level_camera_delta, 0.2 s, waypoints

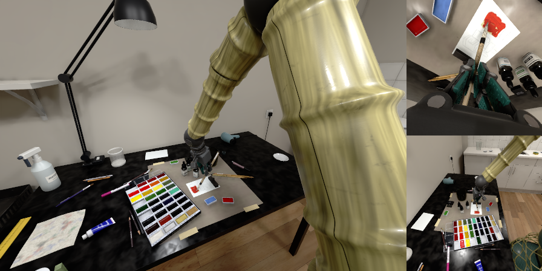R 16 471 608, 23 94 26, -74 0 67, 10. Base. Camera 561, 0 42 91, 100 0 0

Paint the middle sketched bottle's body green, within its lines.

R496501507500500500490 B500500500
